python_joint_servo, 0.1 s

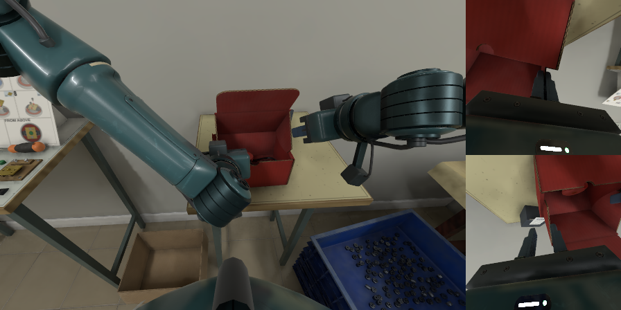R joints 137 55 -125 137 -119 55 78, 453 -156 173, 74 21 -64, -28 96 -1, 28. L joints 120 5 -122 128 -136 94 138, 454 37 116, 92 10 -38, -12 99 -2, 2. Torso joints 325. Base. Head 0 41. Camera 114 1 400, 75 0 -66, 0 -100 0
right.servo_j([2.397, 0.952, -2.188, 2.394, -2.077, 0.955, 1.365])
right.gripper.move(0.028)
left.servo_j([2.096, 0.086, -2.137, 2.226, -2.369, 1.641, 2.401])
left.gripper.move(0.002)
torso.move(0.325)
base.move(0.000, 0.000, 0.000)
head.move(0.001, 0.720)

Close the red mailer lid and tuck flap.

right.servo_j([2.404, 1.089, -2.171, 2.292, -1.787, 0.825, 0.841])
right.gripper.move(0.030)
left.servo_j([2.095, 0.086, -2.139, 2.228, -2.373, 1.644, 2.408])
left.gripper.move(0.000)
